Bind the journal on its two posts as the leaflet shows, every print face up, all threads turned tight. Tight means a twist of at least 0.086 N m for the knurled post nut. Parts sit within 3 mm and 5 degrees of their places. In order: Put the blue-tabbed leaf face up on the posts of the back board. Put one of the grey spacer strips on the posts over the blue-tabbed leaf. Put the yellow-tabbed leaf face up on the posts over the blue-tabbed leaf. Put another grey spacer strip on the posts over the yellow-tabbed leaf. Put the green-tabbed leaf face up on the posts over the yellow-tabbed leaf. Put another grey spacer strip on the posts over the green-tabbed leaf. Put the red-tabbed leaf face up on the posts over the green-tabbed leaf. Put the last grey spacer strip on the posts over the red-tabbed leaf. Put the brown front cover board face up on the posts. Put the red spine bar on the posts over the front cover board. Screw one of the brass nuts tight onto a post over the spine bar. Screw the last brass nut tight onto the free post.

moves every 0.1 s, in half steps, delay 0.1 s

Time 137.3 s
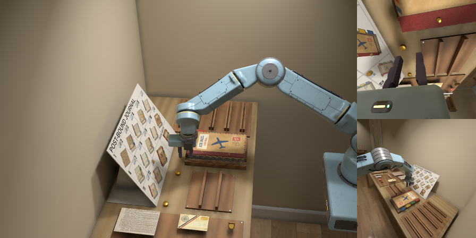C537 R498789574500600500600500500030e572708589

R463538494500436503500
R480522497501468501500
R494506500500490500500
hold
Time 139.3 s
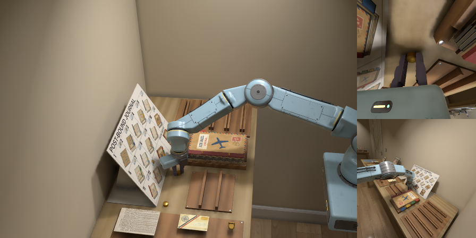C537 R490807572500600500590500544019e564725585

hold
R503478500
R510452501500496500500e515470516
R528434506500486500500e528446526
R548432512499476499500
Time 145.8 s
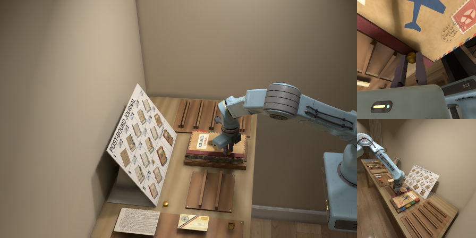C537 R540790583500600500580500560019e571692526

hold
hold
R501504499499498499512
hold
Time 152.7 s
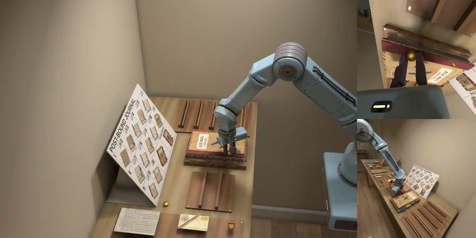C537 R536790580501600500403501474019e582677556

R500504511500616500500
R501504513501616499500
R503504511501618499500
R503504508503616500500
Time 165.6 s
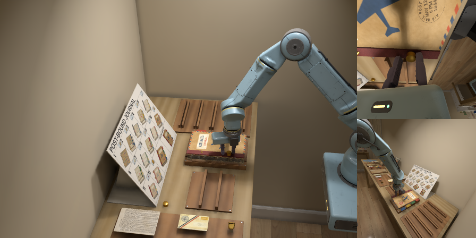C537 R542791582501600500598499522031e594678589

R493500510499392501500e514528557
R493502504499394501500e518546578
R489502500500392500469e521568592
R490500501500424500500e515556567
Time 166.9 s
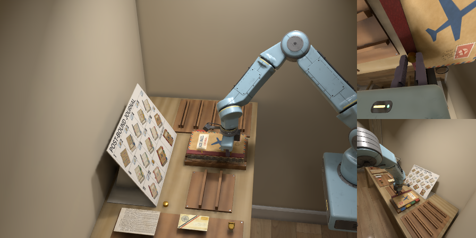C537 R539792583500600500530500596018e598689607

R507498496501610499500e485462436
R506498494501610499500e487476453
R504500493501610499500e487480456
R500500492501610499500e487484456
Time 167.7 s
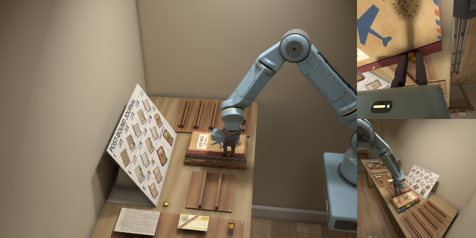C537 R541791581500600500592500460018e592677583

R489500494500618500500
R487500496500616500500
R486500500500614500500
R484500501500616500500
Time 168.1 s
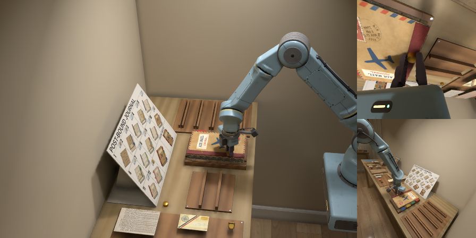C537 R540791579501600500526500403018e588675573

R484500504500618500500
R487500507501618499500
R487500510501616499500
R489500511503616500500
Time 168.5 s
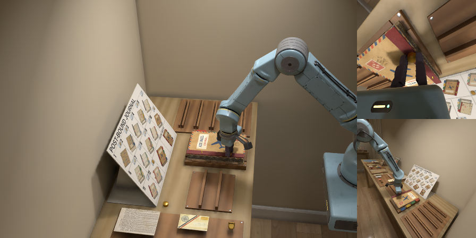C537 R538791579501600499440500420018e584676564

R491500514503616500500
R494500514501616499500
R496500516501616499500
R500500514501616499500
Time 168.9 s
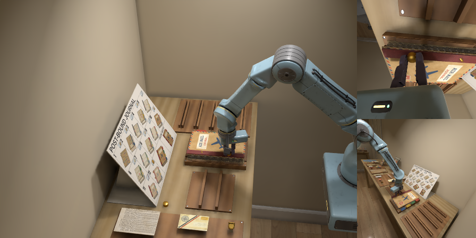C537 R536791580500600499400500507018e580679552

R503500514501616499500
R506500514501618499500
R507500513501616499500
R508500509501618499500e485520456
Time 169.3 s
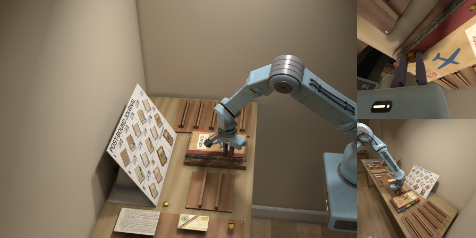C537 R537791582500600499434501575018e577681545

R510502507501618499500e485522456
R511500506501618499500
R511500503501618499500
R510500499501618499500
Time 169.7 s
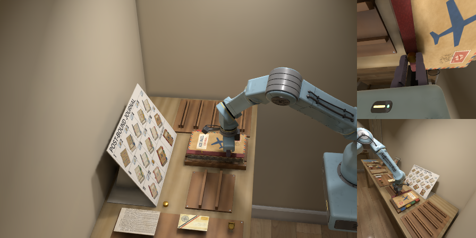C537 R539791583501600499517500599018e574686535

R508500497503616500500
R506500497501590501500
R503500500500544500500
hold
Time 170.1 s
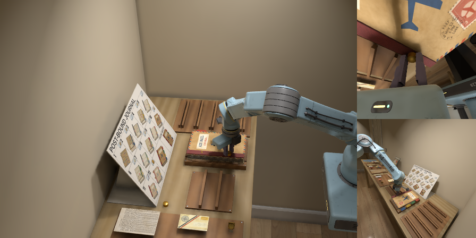C537 R540791582500600500585500552018e571694523

hold
R499500501501498499512
hold
hold
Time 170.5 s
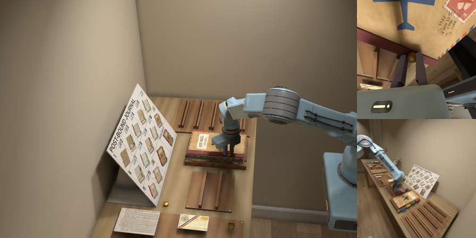C537 R540791583500600500586500551021e571694523

hold
R500500500499492501500
R501502504499450501500
R501502507500406500500
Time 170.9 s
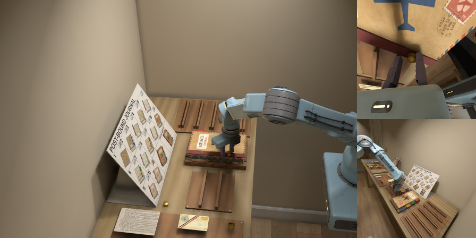C537 R540791583500600500585500553031e571694524

R496500507500388500500
R489500506500382500500
R486500503500382500500
R486500500500382500500
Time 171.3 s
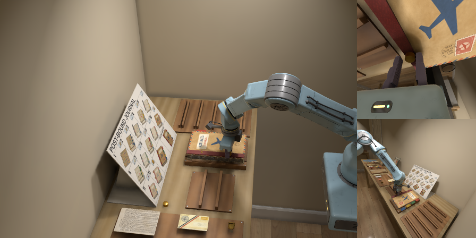C537 R539792584500600500522500598031e573687534

R487500496500384500500
R489500494500384500500
R490500493499384499500
R492498489499384499500
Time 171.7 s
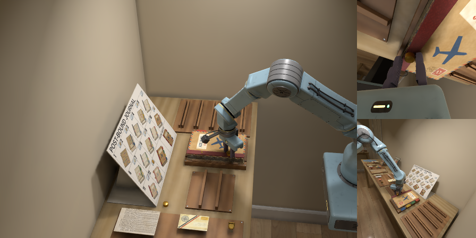C537 R537792583500600501437500578031e576682544

R494500486499384501500
R497500486499384501500
R501500487500382500500
R503500489500384500500
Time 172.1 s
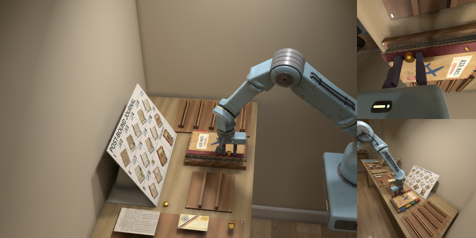C537 R535792581500600500401500489031e581678555

R506500489500384500500
R510500490500384500500
R511500492500384500500
R511500494500384500500
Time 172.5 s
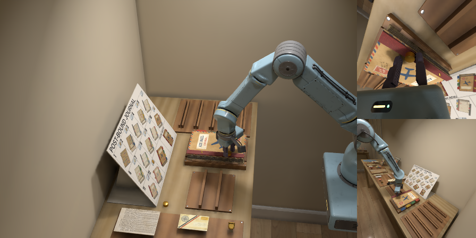C537 R537792578500600500438500422031e583676562

R511500497499384501500
R514500500499384501500
R513500504500384500500
R511500506500384500500
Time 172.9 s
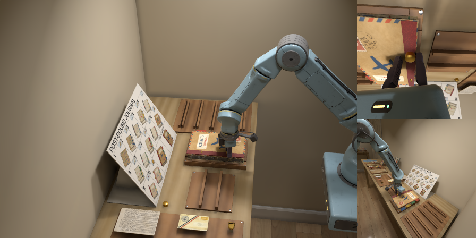C537 R539792578500600500522500402031e587675571

R511500509499384501500
R508500511499386501500
R504500513499386501500
R501500513499388501500
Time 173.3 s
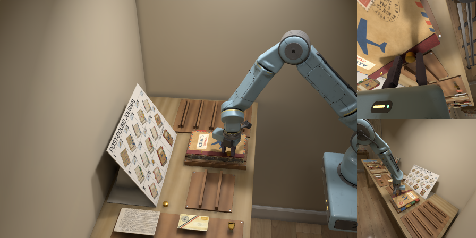C537 R541792580501600500594499466031e592677584

R501500513500392503500
R499500513501392501500
R494500511500394500500
R493502510500394500500e517538568
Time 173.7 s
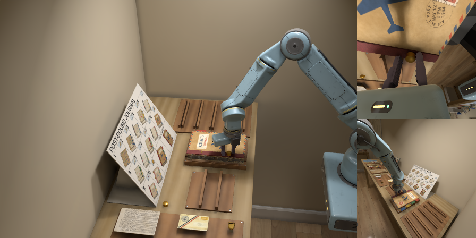C537 R542792582500600500593500537031e594679591

R493502507499394501500e524558592
R490500504499394501500e524570595
R489498500500410500469e517568574
R492500500500452500500e507540538
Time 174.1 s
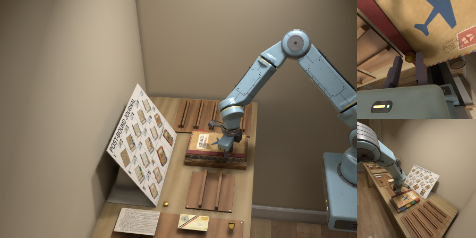C537 R540792584500600500537500593031e599690608

hold
hold
R501500501500500500500
hold
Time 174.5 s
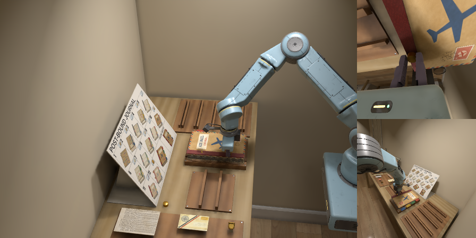C537 R539792583500600500516500599019e600695613

hold
hold
R504502501500546500500e492464463
R507502499501592499500e479432422
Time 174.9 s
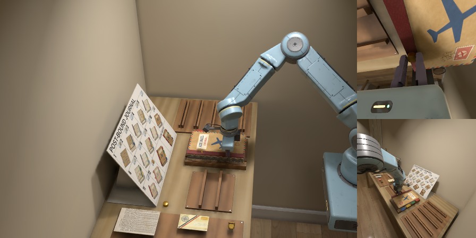C537 R539792583500600500520500598018e600695613

R507502496501608499500e472426398
R507502496501612499500e474438399
R506500494501614499500e479462425
R503500494501614499500
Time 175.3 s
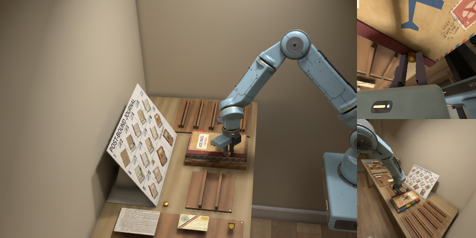C537 R540792583500600499586500552018e595682595

R501500493501612499500
R500500492501616499500
R499500493500616497500
R496500493500616497500
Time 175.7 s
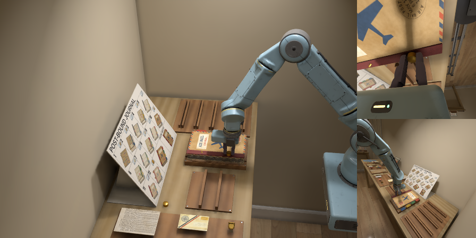C537 R541792581500600500595500468018e592677584

R496500493501616499500
R493500493501618499500
R493500496500616497500
R492500497500618497500
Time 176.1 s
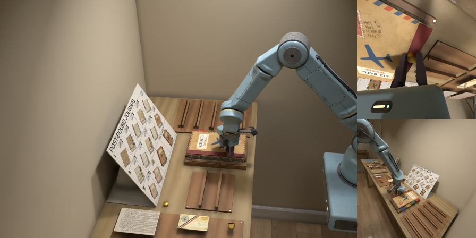C537 R540792579500600500534500406018e588675574

R492500500501616499500
R490500501501618499500
R492500503500618500500
R491500506500616500500
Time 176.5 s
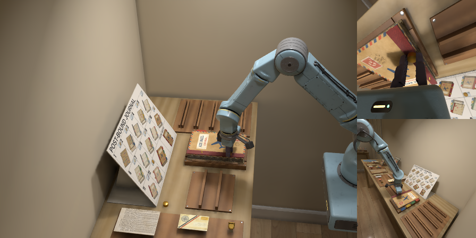C537 R538792579500600500448500414018e585676564

R493500507501616499500
R494500508500618497500
R496500510499618499500
R499500510500616500500
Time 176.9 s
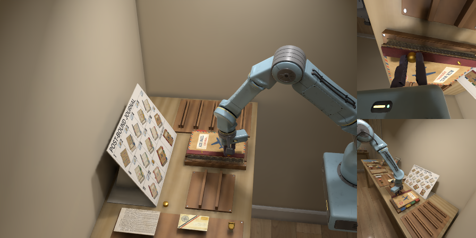C537 R536792580500600500401500487018e581678555

R501500510501614499500
R501500510501616499500
R504500510501616499500
R506500509500618500500
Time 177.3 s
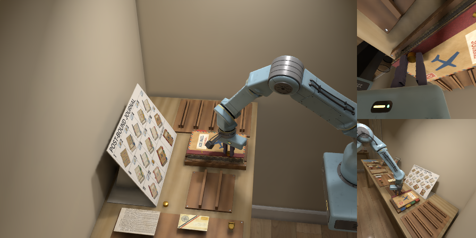C537 R537792582500600500428500569018e577681545

R507500507500618500500
R508500506500616500500
R508500503500616500500
R510500501501618499500
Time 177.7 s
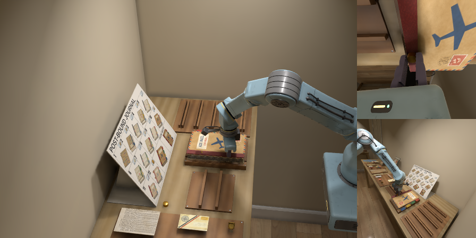C537 R538792583500600500508500600018e574686535

R510500499501616499500
R508500497501616499500
R506500497500584500500
R503500500501538501500
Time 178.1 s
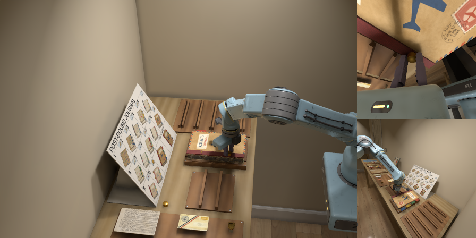C537 R540791582500600499581500559018e570694523

R501500501500510500500
hold
R499500501501498499512
hold
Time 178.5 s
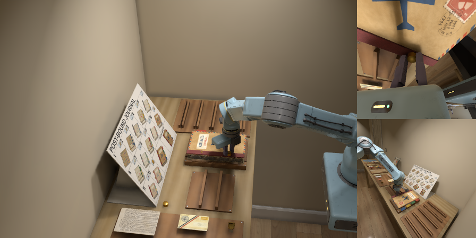C537 R540792582500600500586500551018e570696521

R500500500500498500500
hold
hold
R501502501500468500500
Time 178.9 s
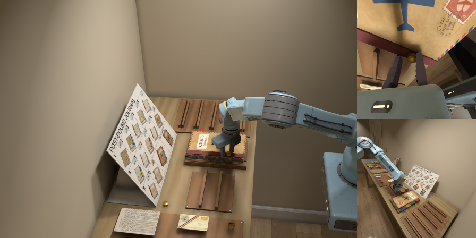C537 R540791583500600500586500551031e570696521

R501502507500420500500
R499502510500392500500
R491502508500384500500e515460561
R487500504500382500500
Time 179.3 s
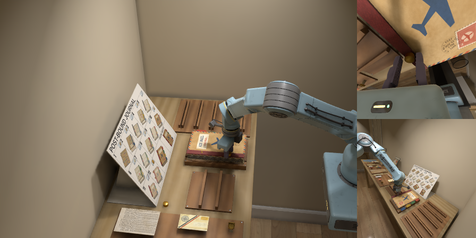C537 R540792584500600500541500591031e571691528

R486498500499384499500
R487500496499384499500
R487502496500382500500
R489500494499384501500
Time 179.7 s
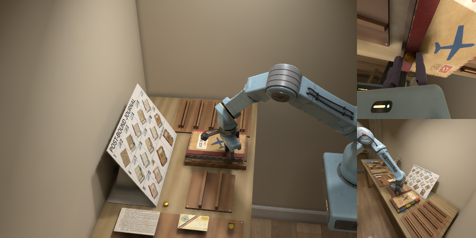C537 R537792584501600500454500589031e575684539

R492500489500384500500
R493500487500384500500
R497500486500384500500
R500500489500386500500
